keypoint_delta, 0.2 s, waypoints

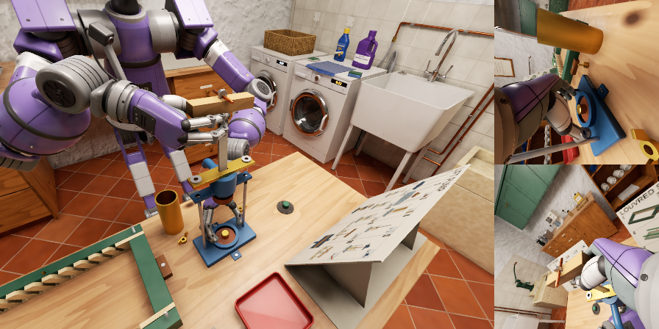R -38 182 351, 81 22 54, 49 24 -84, 0, tips 12 39 123, 23 51 125, 6 55 125, -10 43 55. L -32 525 363, 39 75 -53, 80 1 60, 78, tips 18 -5 123, 19 -99 124, 3 -97 125, -12 -93 122. Base. Camera 572, 3 63 78, 100 -5 0

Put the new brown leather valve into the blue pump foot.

R498497499500500500500500500t519540474i495480489m499475482r500500500 L479482519521491504491493484t496510499i502484494m500498500r500500500 B500500499
